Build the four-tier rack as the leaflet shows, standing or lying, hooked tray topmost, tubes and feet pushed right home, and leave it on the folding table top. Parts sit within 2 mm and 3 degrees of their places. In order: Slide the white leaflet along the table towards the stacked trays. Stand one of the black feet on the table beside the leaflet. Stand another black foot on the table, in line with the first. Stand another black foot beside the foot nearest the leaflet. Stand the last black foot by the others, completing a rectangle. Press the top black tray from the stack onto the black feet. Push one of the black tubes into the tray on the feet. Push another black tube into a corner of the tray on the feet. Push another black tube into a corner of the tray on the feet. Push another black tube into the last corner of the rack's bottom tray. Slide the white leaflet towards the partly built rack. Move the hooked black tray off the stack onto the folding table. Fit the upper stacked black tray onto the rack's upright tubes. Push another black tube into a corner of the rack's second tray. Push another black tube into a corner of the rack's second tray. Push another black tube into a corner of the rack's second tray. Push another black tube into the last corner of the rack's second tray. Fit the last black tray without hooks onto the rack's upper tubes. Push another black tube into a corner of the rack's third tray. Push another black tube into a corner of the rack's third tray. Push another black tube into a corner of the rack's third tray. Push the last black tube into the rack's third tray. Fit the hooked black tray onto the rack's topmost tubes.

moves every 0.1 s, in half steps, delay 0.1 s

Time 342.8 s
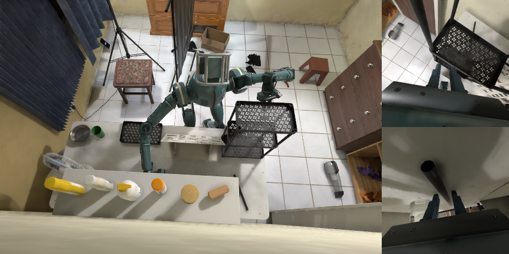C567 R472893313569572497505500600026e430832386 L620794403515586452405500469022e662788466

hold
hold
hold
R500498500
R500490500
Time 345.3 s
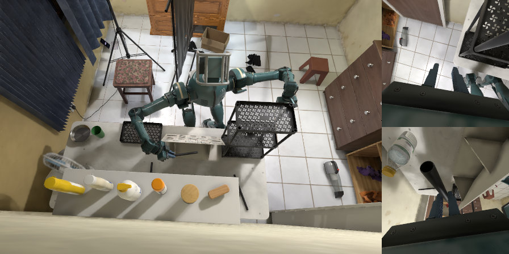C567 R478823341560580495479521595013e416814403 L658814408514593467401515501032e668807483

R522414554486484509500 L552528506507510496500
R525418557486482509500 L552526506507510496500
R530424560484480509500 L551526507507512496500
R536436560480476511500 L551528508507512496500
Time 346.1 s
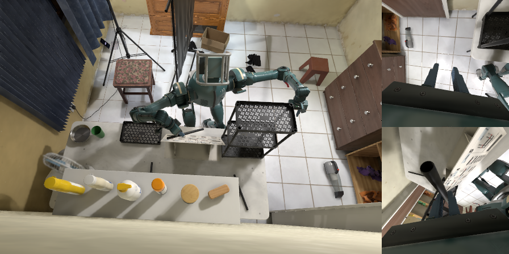C567 R492797365547587489447539575013e421803398 L681827411515596476404520519032e668813488

R548560524478476511500 L552528506509512495500
R545578517481476513500 L550526505509512495500
R537582509482478510500 L546524506507512496500
R528576501485484507500 L540520506506510494500
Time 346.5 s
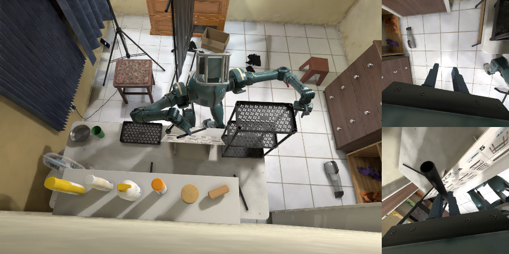C567 R502811370541589483431543558013e421804397 L692833412517597480407522529032e668814488

R520558498489488506500 L528514503507508496500
R514538498491490505500 L517510501505506496500
R506518498 L507504502
hold
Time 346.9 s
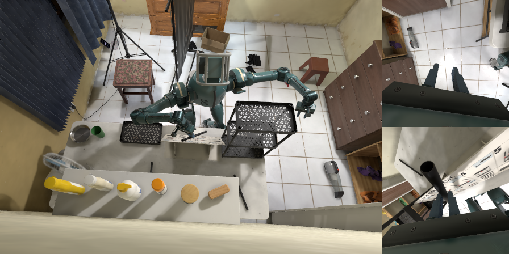C567 R506822369539590479424544547013e421807397 L698836413519597483409523535032e669814487

R498500501500500500500 L500498500500500500500
R500500500
L500500500
hold
B499501499
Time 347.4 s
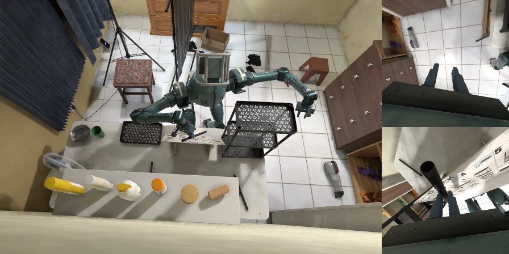C567 R506823370539590479424544547013e421808397 L698835413519597483409523535032e669814487

B498503495
B497505491
B497508488
B496510484
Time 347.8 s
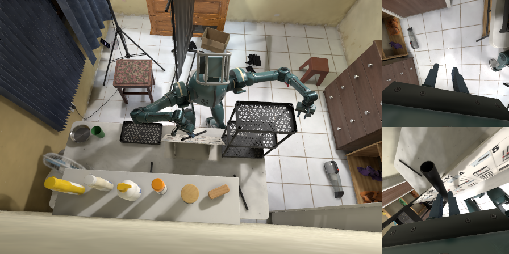C567 R506822371539590478425544548013e421808399 L698835412518597483410524537032e670814486

B494513481
B493515477
B492517474
B491519471
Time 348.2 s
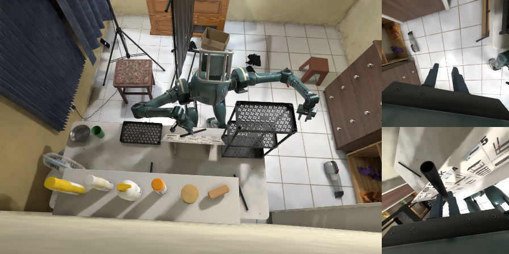C567 R505822377537590476427544553013e421808410 L699835406517597482412524542032e675814482

B490521468
B489523465
B489525462
B488527458
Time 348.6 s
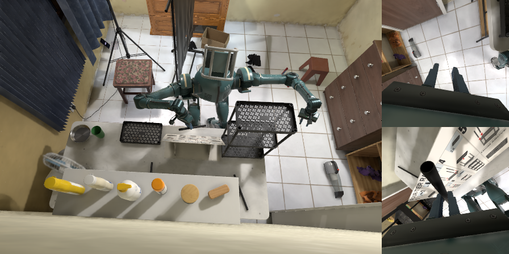C567 R503822386535590473433544559013e423808428 L699835397516597480417523550032e683814475

B487528456
B486530454
B486532452
B486534449
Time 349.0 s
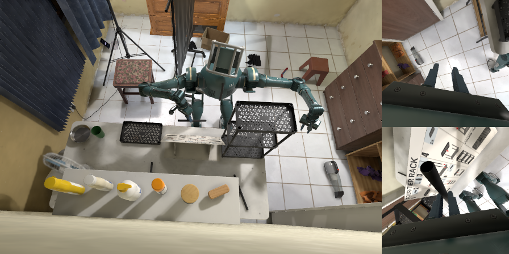C567 R502823400531590468442544568013e429808452 L698835385513597478424524561032e692814464

B485534447
B484536445
B484537444
B484538443
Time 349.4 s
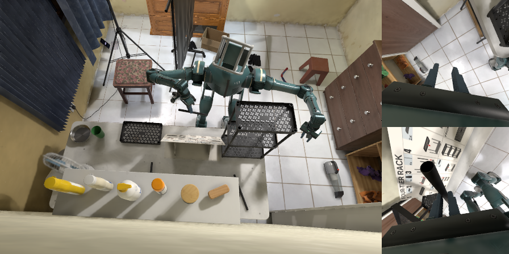C567 R504823417525590464453544577013e440808479 L695835369509597477435524572032e702814449

B483538441
B483539440
B483540440
B483541439
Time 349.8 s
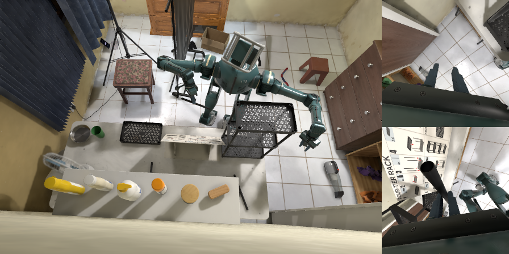C567 R509822434518590460468544584013e457808508 L689835354505597475449524583032e710814430

B483541438
B482541438
B482540438
B482540438
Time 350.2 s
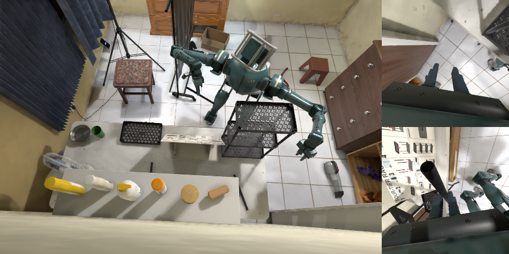C567 R518823451510590457484544588013e481808533 L679835338500597475466523591032e714814410

B483541438
B483540439
B483539441
B483538442
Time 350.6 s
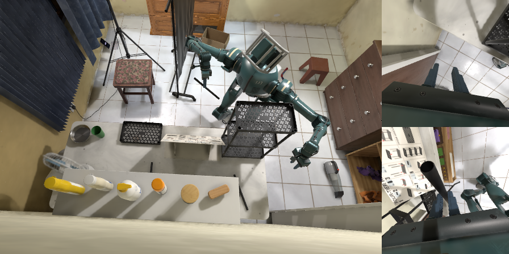C567 R530822467502590456501544590013e509808554 L666836325495597476484523596032e715814389

B484538443
B484537444
B485536446
B485534447
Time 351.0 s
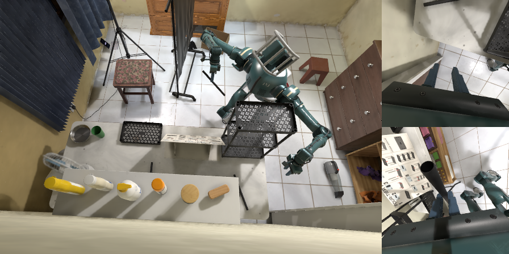C567 R544822479494590456517544588013e538808568 L653836315491597477501523597032e711814369

B485533450
B486532451
B487530454
B487528457
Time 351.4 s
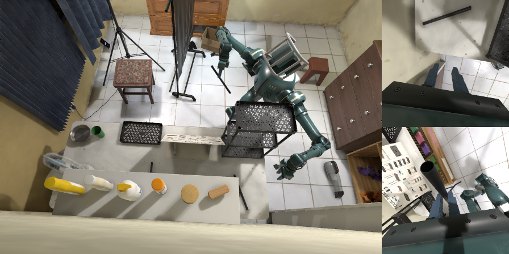C567 R557822487487590457531544584013e566808577 L639835309487597478516523596032e706814353

B488526460
B489525462
B489523464
B490521467
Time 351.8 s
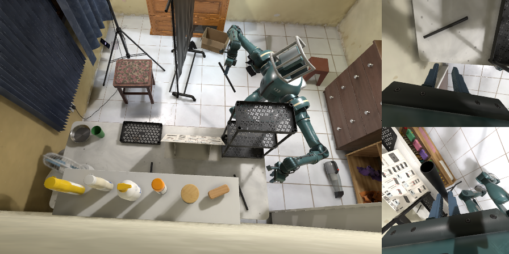C567 R569822492482590459541544580013e589808580 L628835305485597480528523593032e699814340

B491519471
B492517475
B493515477
B494512480
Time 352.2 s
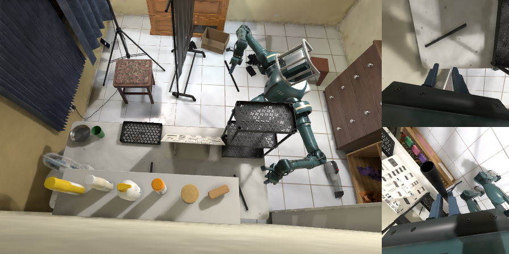C567 R578822495478590461548544576013e606808581 L619836303483597482536523590032e694814332

B495510484
B497508488
B498506492
B498503495
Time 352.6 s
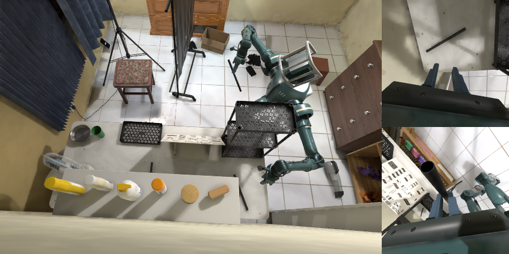C567 R583822497476590462552544573013e615808580 L614835302482597483541524588032e690814327

hold
hold
hold
hold
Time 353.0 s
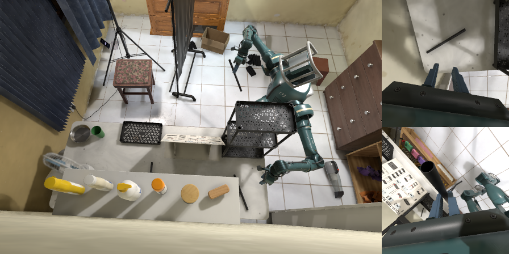C567 R584822497476590463553544573013e617808580 L614835303482597483542524588032e690814327

hold
R494502500504494507500 L499506496496506495500
R485504499509486514500 L495516491494512489500
R477506499512482517500 L489528487493518485500
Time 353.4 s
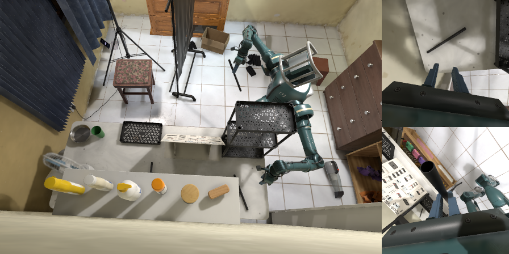C567 R583823497474590464549544575013e617808580 L613836302484597482545524586032e689814327

R470508497515480520500 L486538482490520482500
R465508497516478522500 L484542478490520482500
R461508498514476525500 L482544477490522482500
R461508496514476525500 L482546477490522482500
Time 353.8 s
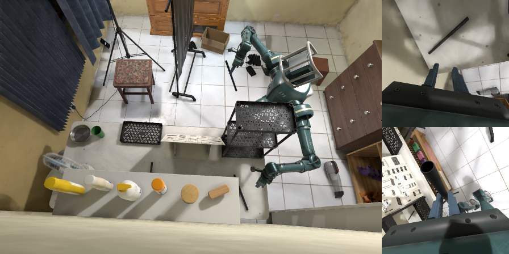C567 R576824496466589469529541586013e614807578 L610845298493597477560523576032e684814326

R461508496514478525500 L482548477490522482500
R461510496514478523500 L482550477490522482500
R461510496516478522500 L481548475488522483500
R461508496516478524500 L481550475488522483500
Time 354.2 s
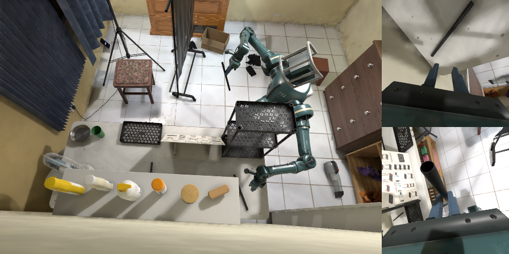C567 R567826496455585472506534594013e612808577 L606855292502595469575518563032e677814327

R463508495514478523500 L482552477491520484500
R463508495514476523500 L480554477490520482500
R461508496514478525500 L479554475490522482500
R463508495514478525500 L482556477490522482500e465508509
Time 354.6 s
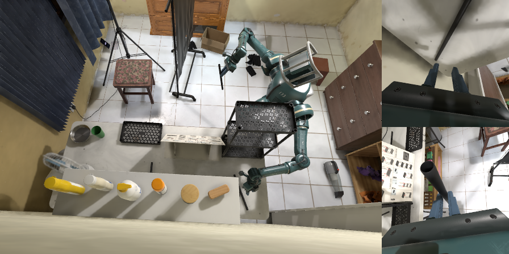C567 R559828495445579473484521596013e611810576 L602867287510592461587512549032e670817328

R465506495516478522500 L482558478490522482500e465508509
R469506495513480521500 L483556480491520486500
R473506496510482518500 L488556483492516488500
R483502499509486514500 L492544490492512490500
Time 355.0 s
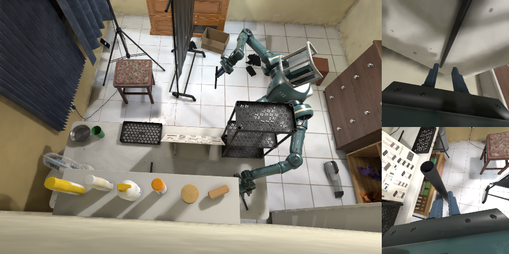C567 R551830494437573472466506594013e610812576 L598880282514587453594503534032e662819330

R491500499508492510500e503496503 L494532496496508493500
R497500499504496505500 L499518498
R500500500501498502500 L500508500500502500500
hold
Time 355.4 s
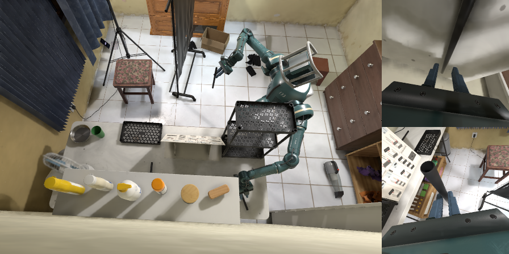C567 R549830494434570472461500592013e611812576 L597886281515585450596500529032e658822331

hold
hold
L501514497
L503528495498502501500
L503532495
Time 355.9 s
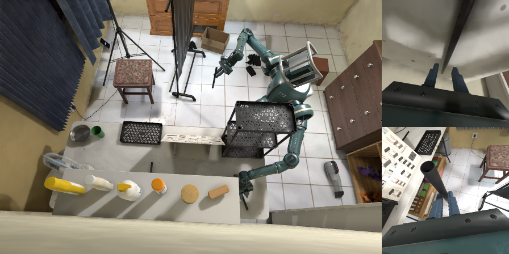C567 R549830494434570472461500592013e611812576 L597887281515585450596500529032e658823331

L501528497500500500500
L500520500
L499514503
hold
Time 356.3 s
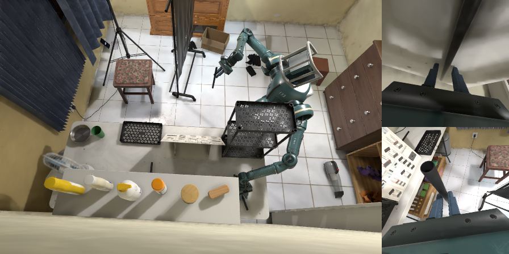C567 R549830494434570472461500592013e611812576 L598893280515585449596500528032e657825331

hold
L500502500500500500468
hold
hold
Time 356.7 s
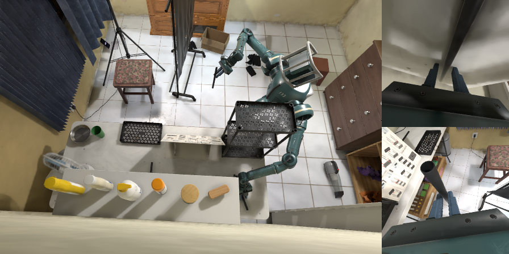C567 R549830494434570472461500592013e611812576 L598894280515585449596500528031e657825331

hold
hold
hold
L502500499
L502490499
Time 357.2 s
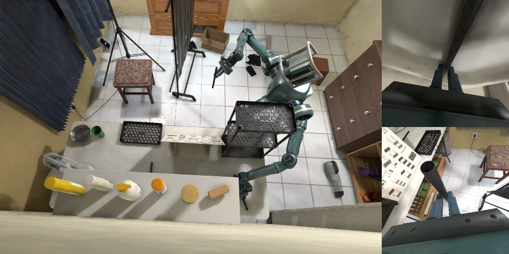C567 R549830494434570472461500592013e611812576 L597894280515585449596500528013e657825331

L500482500
L498484501
hold
hold
